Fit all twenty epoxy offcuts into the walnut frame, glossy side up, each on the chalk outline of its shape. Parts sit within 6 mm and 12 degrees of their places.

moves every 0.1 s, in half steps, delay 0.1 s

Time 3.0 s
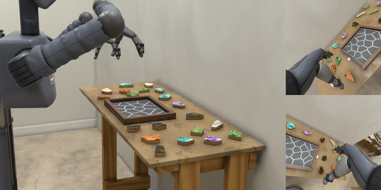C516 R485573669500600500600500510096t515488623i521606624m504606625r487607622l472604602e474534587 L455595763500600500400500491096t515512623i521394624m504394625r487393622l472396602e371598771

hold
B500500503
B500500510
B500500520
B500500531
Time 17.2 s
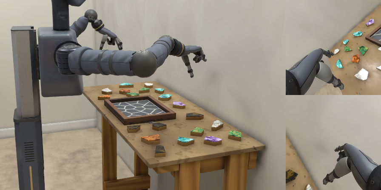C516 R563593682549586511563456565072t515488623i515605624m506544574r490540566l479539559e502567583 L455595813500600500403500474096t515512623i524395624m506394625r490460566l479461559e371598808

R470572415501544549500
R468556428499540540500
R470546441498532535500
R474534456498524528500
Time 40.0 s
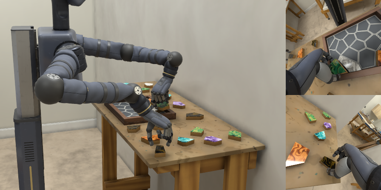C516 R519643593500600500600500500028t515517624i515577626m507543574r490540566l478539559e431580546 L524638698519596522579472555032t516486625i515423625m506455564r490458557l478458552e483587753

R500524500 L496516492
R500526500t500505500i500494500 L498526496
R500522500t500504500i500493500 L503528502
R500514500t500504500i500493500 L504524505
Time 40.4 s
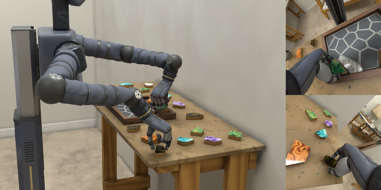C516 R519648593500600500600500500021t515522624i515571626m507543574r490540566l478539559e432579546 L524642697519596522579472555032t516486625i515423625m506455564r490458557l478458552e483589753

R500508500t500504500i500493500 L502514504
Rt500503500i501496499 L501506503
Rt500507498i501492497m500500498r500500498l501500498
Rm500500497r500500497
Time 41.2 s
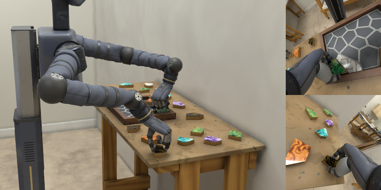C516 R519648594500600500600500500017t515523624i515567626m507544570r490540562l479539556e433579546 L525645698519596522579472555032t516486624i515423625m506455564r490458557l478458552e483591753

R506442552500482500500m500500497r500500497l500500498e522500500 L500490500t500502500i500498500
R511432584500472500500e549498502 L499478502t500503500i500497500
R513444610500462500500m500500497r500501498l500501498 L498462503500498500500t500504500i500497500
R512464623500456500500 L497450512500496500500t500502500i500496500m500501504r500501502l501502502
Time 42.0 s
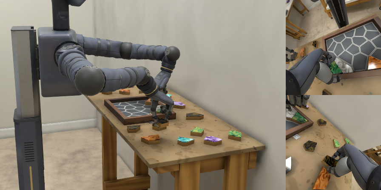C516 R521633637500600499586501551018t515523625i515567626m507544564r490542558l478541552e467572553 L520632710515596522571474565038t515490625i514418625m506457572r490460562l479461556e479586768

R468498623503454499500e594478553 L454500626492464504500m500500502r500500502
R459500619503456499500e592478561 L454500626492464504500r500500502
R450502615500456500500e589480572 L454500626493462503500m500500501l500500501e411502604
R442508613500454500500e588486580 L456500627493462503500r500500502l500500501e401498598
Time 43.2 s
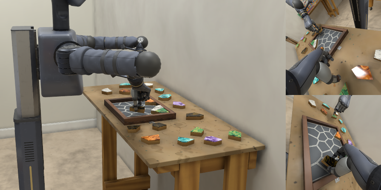C516 R496639690500600500532500595018t515523625i515567626m507545564r490542558l478541552e506569590 L492632788498600509502491600037t515489625i514418625m506457574r490460566l479461559e423586816

L453506628494464498500
L454514626492464497500
L457524623493464496500
L459532612495466497500
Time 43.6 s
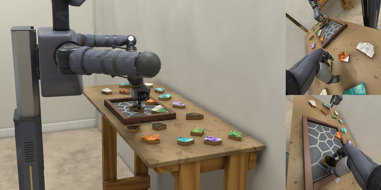C516 R496639690500600500532500595018t515523625i515567626m507545564r490542558l478541552e506569590 L482634815498600503475497597037t515489625i514418625m506457574r490460566l479461559e407583819

L465534592497472498500
L475534570498480499500
L486528543500488500500
L494520520501494498500
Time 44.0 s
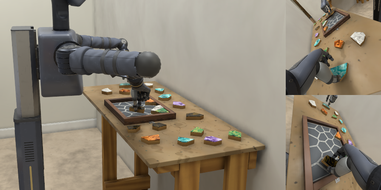C516 R496639690500600500532500595018t515523625i515567626m507545564r490542558l478541552e506569590 L476642834500600500457500590037t515489625i514418625m506457574r490460566l479461559e403583819

hold
hold
L498498499500500500500
L500500500
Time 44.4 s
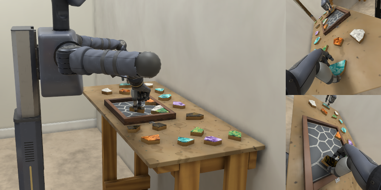C516 R496639689500600500532500595018t515523625i515567626m507545564r490542558l478541552e506569590 L475643835501600500456500590037t515489625i514418625m506457574r490460566l479461559e402583819

hold
R500502500 L501502498t500496500i501504500e502494501
R500508500 L501510498i501505500
R497516501 L503520499t499496500i500505500
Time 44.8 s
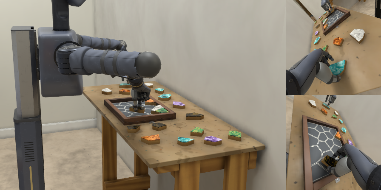C516 R496640690500600500532500595018t515523625i515567626m507545564r490542558l478541552e506569590 L475644835501600500456500590034t515487625i515420625m506457574r490460566l479461559e403583819

R497524501 L503526499499500502500t500496500i500505500
R499528502 L500524500t500496500i500505500
R500522500 L500514500t500501500i500505500
R500512500 L500508500t500498500i500502500
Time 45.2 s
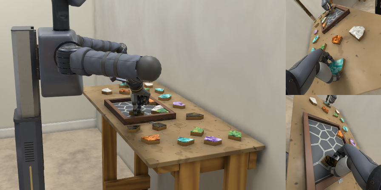C516 R496645690500600500532500595018t515523625i515567626m507545564r490542558l478541552e507573591 L476649835500600499456500590029t515485625i515424625m506457574r490460566l479461559e404584818

Lt500493499i501506499m500500497r500500497l500499498
R500502500 Ll501500497
R500500500 L500500500t500491499i501507499m500500497
Li500507499m500500497r500500497l501499498
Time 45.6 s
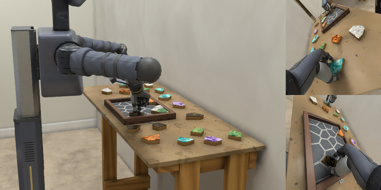C516 R496646690500600500532500595018t515523625i515567626m507545564r490542558l478541552e507574591 L476649835500600500456500590028t515484624i516425625m506456571r491460563l479461557e404585818

Lm500500497l500500498
Lm500500497r499500497l500500498
Rt500504499i501495499 L501490496m500500497r499500497l500500498
Rt500501500i500499500 L503470488
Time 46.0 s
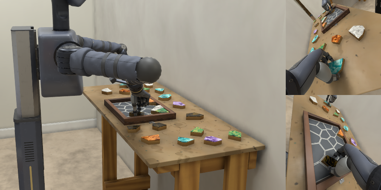C516 R496646690500600500532500595018t515523625i515567626m507545564r490542558l478541552e507574591 L476649835500600500456500590028t515484624i515425625m506456568r490460560l479461554e404585818

R500494500t500498500i500502500 L509446465m500500497r500499498l500499499
R500488500t500497500i500503500 L517426435498498496500
R501474498t500496500i500504500 L523428405496496495500
R503458495t500493500i500509500m500499502r500500502l500500502 L526448385493496496500m500499499r500499499l500499499
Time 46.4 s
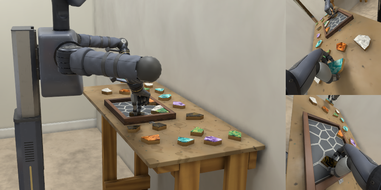C516 R496643690500600500532500595023t515520625i515570626m507545564r490542558l478541552e507572591 L479635822502600499454502589028t515484624i515425625m506456565r490459559l478460553e398580819

R521452487500508500500t500486499i500515499m500499505r500499504e489460481 L530472376493496496500
R545460475500518500500t500489500i500514499m499500506l501498505 L532490372493496496500
R574474461500530500500t500494500m499500506r500500504 L533498371493496496500
R598488447500538500500i500503500m500500505r500501503l500500503 L533500371493496493500
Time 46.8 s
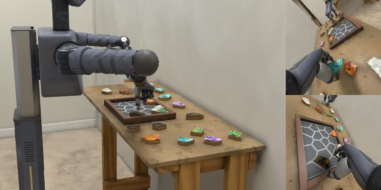C516 R503635686500600500540500592041t515508624i515584625m506544570r490541561l479540556e504566587 L485632798504600495452506588028t515484624i515425625m506455564r490458558l478459552e396579819

R612498440500544500500r500500502l500500502 L533500371493496493500e523508501
R616500438500546500500m500500502r500500502l500500502 L532500372494496494500e536512500
R618500439500546500500 L532500372494496494500e546516499
R618500439498546499500r500499501 L532500372494496494500e555526496
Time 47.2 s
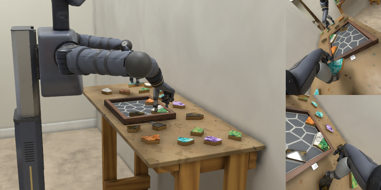C516 R530634672499600501570500571042t515508625i515586625m506544574r490541565l479539559e497567577 L493632767509599491450513586028t515484624i515425625m506455564r490458558l478459552e404583819

R618500439498548499500r500499501 L532500372494496494500e565530493
R618500439498548499500 L531500371493496493500e574530487
R616500438500546500500 L531500371493496493500
R616498438501546498500e514498519 L532500372494496494500
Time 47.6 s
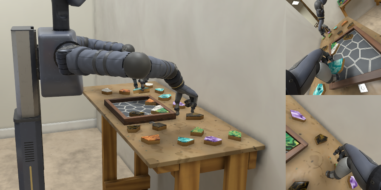C516 R552634660499600500589501546042t515508625i515586625m506544574r490540566l479539559e497567577 L499632743514598487449518584028t515484624i515425625m506455564r490458558l478459552e416587817

R618502439499546497500e520496528 L531502374494496494500
R618508439498546499500 L531504374494494494500
R614516441498546499500 L530510376494494494500
R610522443498544499500 L529516380494494494500
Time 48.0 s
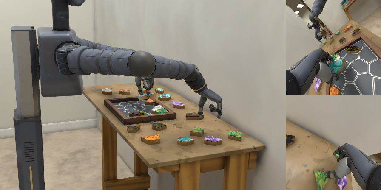C516 R580636645499600500600501509042t515508625i515586625m506544574r490540566l479539559e503568584 L506633712519597484447524581028t515484624i515425625m506455564r490458558l478459552e441598806

R595526451499538497500 L527518395496496495500
R576528462499530497500 L521520418498496496500
R552524477499522497500 L513518444498498496500
R527518489498512499500 L506514470
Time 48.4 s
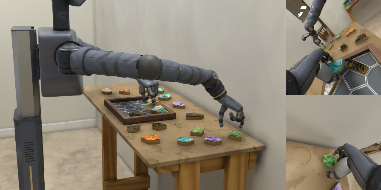C516 R597642636500600501599501486042t515508625i515586626m506544574r490540566l479539559e508572594 L511637693522596482446527579028t515484624i515425625m506455564r490458558l478459552e453607793

R511510498 L502506489
R503504499
hold
hold
R500506500t500503500i500496500 L496506502500498500500
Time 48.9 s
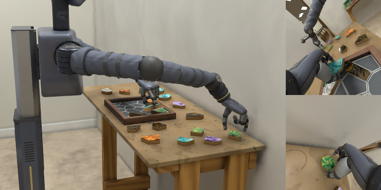C516 R598643635500600500599500484042t515508625i515586626m506544574r490540566l479539559e509574595 L512638692522596482446528579028t515484624i515425625m506455564r490458558l478459552e454608792

R500514500 L494512501
R499520502t500503500i500496500e504502508 L494518501499498502500
R499522502t500503500i500495500 L497520498499498502500
R500518500t500503500i500495500 L501522498
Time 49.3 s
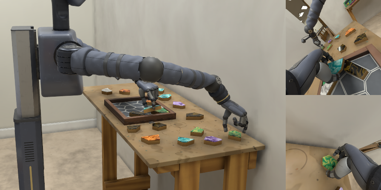C516 R598646635500600500599500484037t515511625i515582626m506544574r490540566l479539559e509574597 L511641692522596482444528578028t515484624i515425625m506455564r490458558l478459552e453610792

R500516500t500503500i500495500 L502520497
R500508500t500503500i500495500 L502514497
R500504500t500504500i500499500 L501508498
Rt500501500i500498500 L500504500
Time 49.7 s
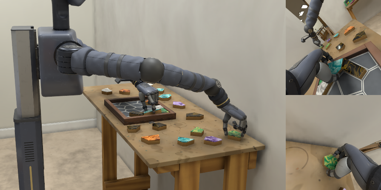C516 R598649635500600500599500484032t515513625i515577626m506544574r490540566l479539559e509576597 L511644691522596482444528578028t515484624i515425625m506455564r490458558l478459552e452612791

Rt500505499i501494499m500500499r500500499l500500499 L500502500
Rt500506499i501491499m500500497r500500497l501500497
Rt501507499i501491499
R499496502t501508499m500500497r500500497 Lt500494499i501505499
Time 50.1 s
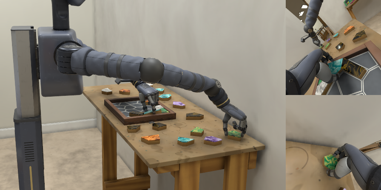C516 R598649635500600500599500484031t515514624i515576625m506544573r490540565l479539558e509576597 L511645691522596482444528578028t515484624i515425625m506455564r490458558l478459552e452612791

R492480504500498500500m500500497r500500497l500500498 Lt500498500i500502500
R482462512500496500500m500500497l500500498 L500498500t500501500i500499500
R458442527500488500500m500500497r500500497l500500498 L499490504500498500500t500502500i500498500
R431432545500480500500 L498480513500496500500t500504500i500497500
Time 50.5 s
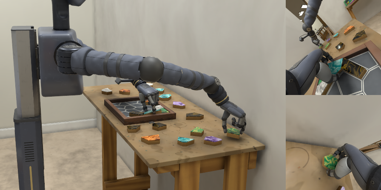C516 R596645637500600500599500486031t515514624i515576625m506544569r491540561l479539555e509573595 L511645691522596482444527578029t515484624i515424625m506455564r490458558l478459552e452612791

R410442560500472500500m500500497r499501498l500501498e477460458 L496462538502492501500t500505500i500496500
R397462571500468500500 L496446564502486504500t500506500i500493500m500501504r500500502l501502502
R392482575502468501500 L497450599506480506500i500494500m500501507l501502503e460448560
R390494575501468503500m500501499r500501499l500501499 L494462621504474508500m500501507r500501506l501502503e438446567
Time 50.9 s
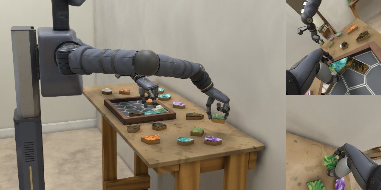C516 R576634650501600500600499507031t515514624i515576625m506544565r490541558l479540553e503566585 L511636702521596485437525574038t515490624i515418625m506456566r490458559l479460553e447604799

R390500575499466502500 L493478630504472508500i500498500m500500506l500500505
R390502575500466500500 L493492633505472511500r500501505l500500504
R390502575502466501500e505496511 L493500633505472511500r500500502
R392502575501468503500 L495500634503472509500m500500501r500500502l500500502
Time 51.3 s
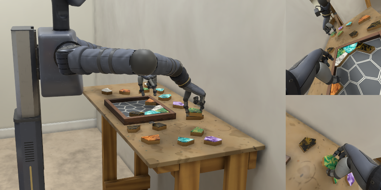C516 R553633667501600500595499531031t515514624i515576625m506545565r490541558l478541552e503565585 L509632730517598492422519560041t515492624i515415625m506457573r490460565l479461558e430595812

R392500575499468502500 L493500633503472509500
R392500575500466500500 L493500633503472509500
R392500572502466501500e519496539 L493500633503472509500
R392500572501468503500e524494554 L495500634503472509500
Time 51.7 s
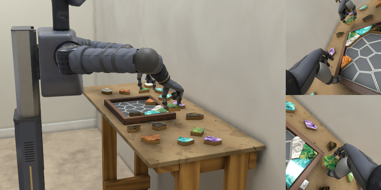C516 R530633683501600500585499553031t515514624i515576625m506545565r490541558l478541552e507565592 L508632759512599497410512543041t515492624i515415625m506457574r490459566l478461560e414588817

R393502573499468502500e527498564 L495506634501470510500
R393508573500468500500e528504574 L493514633501470510500
R396514573502468501500e525508582 L494526628501472510500
R402516567502470501500 L495532619502474508500
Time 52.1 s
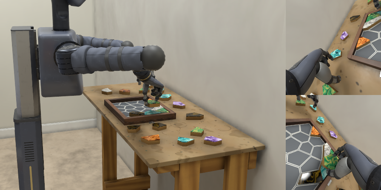C516 R510634696501600500572500570031t515514624i515576625m506545565r490541558l478541552e511565603 L507634784506600500403506525041t515492624i515415625m506457574r490459566l478461560e406584818

R421520553500476500500 L497536599500480507500
R442518540500482500500 L496534574499484504500
R463514523501488503500 L497526544501490503500
R483510511 L498518521
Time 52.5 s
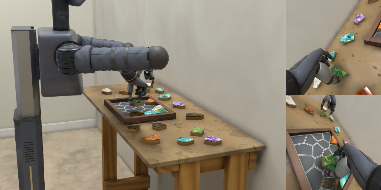C516 R492638708500600500558500582031t515514624i515576625m506545565r490541558l478541552e515568619 L506641806500600499400500509041t515492624i515415625m506457574r490459566l478461560e403584819

R494506501500498500500 L499508504502498501500
R498502499 L500502500
hold
hold
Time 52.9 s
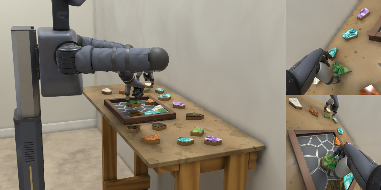C516 R490639710500600500555500583031t515514624i515576625m506545565r490541558l478541552e515570621 L505643808499600500400499507041t515492624i515415625m506457574r490459566l478461560e403584818

R500506500500502500500 L500512500t500495500i500505500
R503516499 L500522500
R503526499500502500500 L500528500i500505500
R501528498 L500524500t500496500i500505500
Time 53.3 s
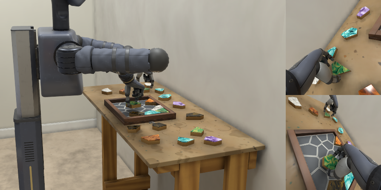C516 R490641710500600500556500583031t515514624i515576625m506545565r490541558l478541552e515571621 L505646808499600500400499507036t515488624i515419625m506457574r490459566l478461560e403585818

R498524499 L500516500i500505500
R500514500 L501506498t500497500i500505500
Lt500499500i500502500
Lt501494499i501505499m500500498r500500498l501500498
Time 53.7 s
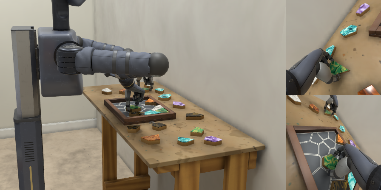C516 R490646710500600500557500582031t515514624i515576625m506545565r490541558l478541552e515575621 L506649808500600500400500507032t515486624i515423625m506457574r490459566l478461560e404586818

Lt501493499i501506499m500500497r500500497l501500497
Lt501492499i501507499m500500497
Lm500500497r500500497l501500497
Lm500500497r500500497
Lm500500497l500500498
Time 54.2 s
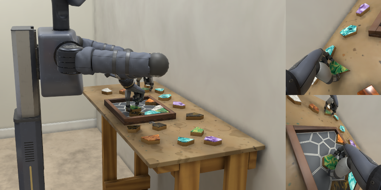C516 R490646710500600500557500582031t515514624i515576625m506545565r490541558l478541552e515575621 L506649808500600500400500507030t515485624i515423625m506457570r490459562l479461556e404586818

Lm500500497r500500497l500500498
hold
Lm500500497r500499498l500499498
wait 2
Rt500504500i500496500 L498480492500508500500m500499499r499499499l500499499
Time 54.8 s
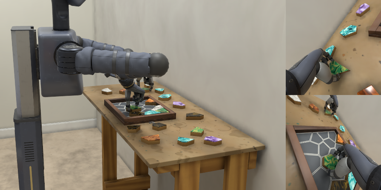C516 R490646710500600500557500582031t515514624i515576625m506545565r490541558l478541552e515575621 L506649808500600500400500507030t515485624i515424625m506456565r490459559l479460553e404586818

Rt501500500i500499500 L497458479500518500500
R498492499t500498500i500501500e501488503 L496434456501540503500
R499482497t500497500i500503500 L490426428501566506500
R502466497500502500500t499496500i500504500 L488438406501588506500e539496499
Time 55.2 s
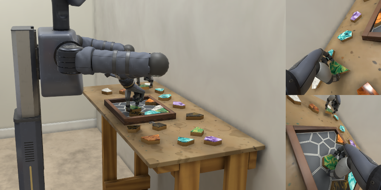C516 R490645710500600500557500582033t515513624i515577626m506545565r490541558l478541552e515574621 L505641804499600500402499522031t515485624i515423625m506456564r490458558l478459552e404584818

R507454490500508500500t500497500i500505500m500500501r500500501l500500501 L487460390503600507500
R517456471500526500500t500499500m500499505r500500503 L486480385503606507500
R531464446502546501500t500501500m500499507r500500504l501497503e495480461 L485492382504608505500
R546480420502566501500m500499507r500499503l501498504e493488450 L483500381504608505500
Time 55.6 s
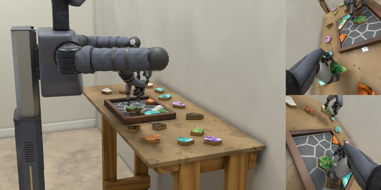C516 R493636706500600500567500574038t515510624i515582626m506544567r490541559l478541553e514568616 L501632779496600506447493585031t515485624i515423625m506456564r490458558l478459552e419587817

R558494402500580500500r500500502l500499502 L482500382507608504500
R562502392498588499500m500500503r500500502l500500502 L481500384508606503500
R562502392497590501500r500500502l500500502e487510451 L483500385507606500500e605512450
R562500392499592502500r500500502e486506450 L483500385506606499500e608506440
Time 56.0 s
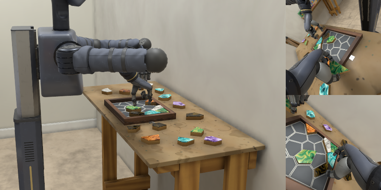C516 R503635688500600501595500532037t515511624i515583626m506543573r490541562l478539556e513569607 L498632758501599512514488598031t515485624i515423625m506456564r490458558l478459552e436590811

R565500392500592500500r500500502l500500502e483506450 L482498387505606496500e605506428
R563502391498592499500r500500502e481508449 L480500386505604496500e601498421
R563502391497590501500l501500502e478504454 L482500387503604495500e596474417
R563502391497590501500r500499501e480486458 L482498390502606494500e592444412
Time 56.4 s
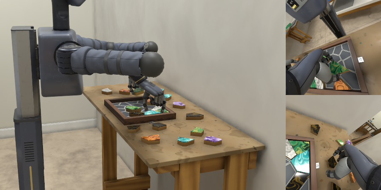C516 R517635665500600501594500466037t515511624i515583626m506543574r490541565l478539559e509570596 L495632733513599511579483559031t515485624i515423625m506456564r490458558l478459552e458591796

R563502391498592499500e480482465 L481500391502606494500e585426405
R564504394500592500500e481480468 L481504391500604493500e575432391
R562510392500590500500e483492472 L483508392497604493500e560454391
R562518397500586500500e487506477 L485512396496600492500e550462389
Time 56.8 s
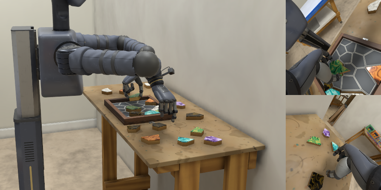C516 R530635642500600501552501415037t515511624i515583626m506543574r490540566l479539560e504567587 L491632709522598499597478486031t515485624i515423625m506456564r490458558l478459552e477578775

R556526405499580502500 L485516403496594495500e536476396
R545526422497566501500 L488518420495578497500e523492415
R534526441498550499500e499514497 L491518441497558498500e513516441
R521520466498530499500e500514500 L494514465497536498500e506522463
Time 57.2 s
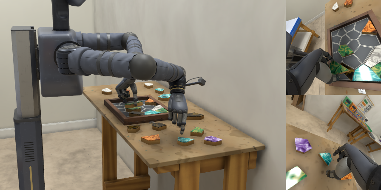C516 R542640621499600501496501400037t515511624i515583626m506543574r490540566l479539560e502570583 L488636688519597482565474429031t515485624i515423625m506456564r490458558l478459552e484573753

R510512485498514499500e500508500 L497510483497518498500
R502506497 L499504494498506499500
hold
R500500500500500500500
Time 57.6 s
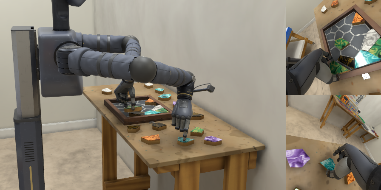C516 R545643616500600500481500402037t515511624i515583626m506543574r490540566l479539560e502572583 L487638683516596477551472419031t515485624i515423625m506456564r490458558l478459552e485576748

hold
R500502500t500504500i500496500 L499500502
R499512502t500505500 L495504504498500499500
R499522502t500505500i500496500 L493510507
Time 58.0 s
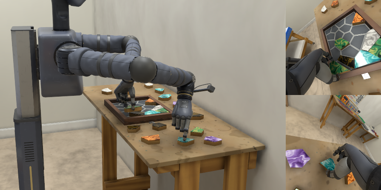C516 R545644616500600500481500402035t515512624i515581626m506543574r490540566l479539560e502572583 L487638683516596477551472419031t515485624i515423625m506456564r490458558l478459552e485576748

R500524500t500504500i500495500 L494518506
R500522500t500504500i500495500 L496524502498502499500e497528508
R500516500i500494500 L498524499e497534501
R500508500t500504500i500494500 L501520498500500500500e497534498
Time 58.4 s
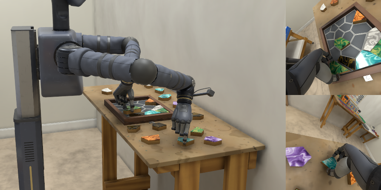C516 R545648616500600500481500402028t515517624i515576626m506543574r490540566l479539560e502574584 L486641684517596476551471419031t515485624i515423625m506456564r490458558l478459552e485579749

Rt500502500i501496499 L502514497
Rt500506499i501493498m500500497r500501498l500500498 L502508497
Rt500507499r500500497l500500497 L501504498
Rt500508499i500492499m500500497
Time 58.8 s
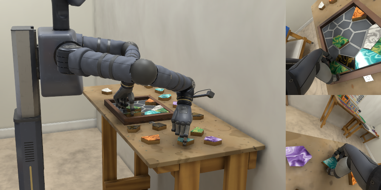C516 R545649616500600500481500402026t515517624i515574625m506543574r490540566l479539560e503574584 L486645683517596476551471419031t515485624i515423625m506456564r490458558l478459552e484584749

Rm500500497r500500497l501500497
Rm500500497r500500497
R499496502m500500497l501501498 Lt501494500i500505500
R496480507500496500500m500500497r500500497l500500498 Lt500498500i500502500
